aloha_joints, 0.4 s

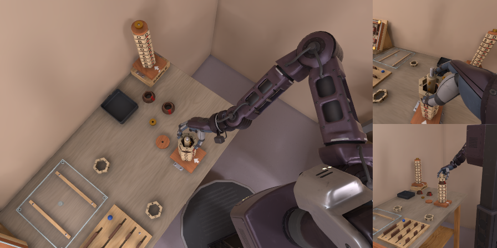R joints 96 22 -135 124 -4 -29 147, 359 83 217, -30 49 -82, 86 52 0, 53, tips 13 7 105, 20 73 106, 6 73 106, -9 36 47, -18 35 43. Torso joints 761. Base. Camera 150 176 1083, 29 -12 -95, -38 -92 0
[1.683, 0.387, -2.355, 2.158, -0.067, -0.511, 2.560, 0.66, 0.013, 0.007, 0.105, 0.020, 0.073, 0.106, 0.006, 0.073, 0.106, -0.009, 0.036, 0.047, -0.018, 0.035, 0.043, 0.761, 0.000, 0.000, 0.000]

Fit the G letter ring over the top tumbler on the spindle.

[1.603, 0.407, -2.321, 2.130, -0.069, -0.523, 2.501, 0.48, 0.013, 0.023, 0.104, 0.019, 0.065, 0.106, 0.005, 0.065, 0.105, -0.009, 0.036, 0.046, -0.018, 0.035, 0.043, 0.764, 0.000, 0.000, 0.000]
